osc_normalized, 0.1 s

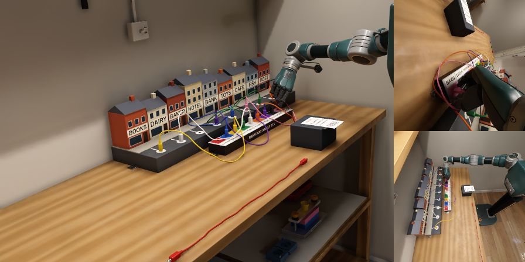R 650 -328 54, 38 15 -91, -43 90 -3, 15, tips 14 26 124, 16 68 125, 6 43 74, -10 40 66, -21 39 60. Base. Camera -219 1170 550, 62 -71 -32, -77 -63 -8

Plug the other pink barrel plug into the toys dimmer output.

[-0.012, -0.004, 0.026, 0.000, 0.000, 0.000, 0.70, 0.004, 0.007, 0.000, 0.001, -0.010, 0.000, 0.000, 0.000, 0.000, 0.000, 0.000, 0.000, 0.000, 0.000, 0.000, 0.000, 0.000, 0.000]
